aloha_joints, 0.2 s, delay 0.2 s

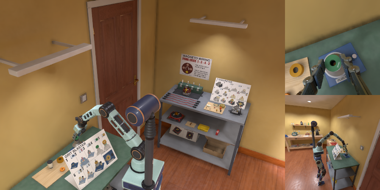R joints 9 43 -7 88 12 20 -8, 705 -165 996, 47 -12 -87, -25 -97 0, 40. Torso joints 429. Base. Camera -415 1130 2307, 32 -82 -48, -93 -37 1
[0.149, 0.756, -0.128, 1.533, 0.205, 0.350, -0.147, 0.29, 0.429, 0.000, 0.000, 0.000]

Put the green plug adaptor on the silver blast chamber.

[0.159, 0.787, -0.114, 1.542, 0.209, 0.306, -0.155, 0.23, 0.429, 0.000, 0.000, 0.000]
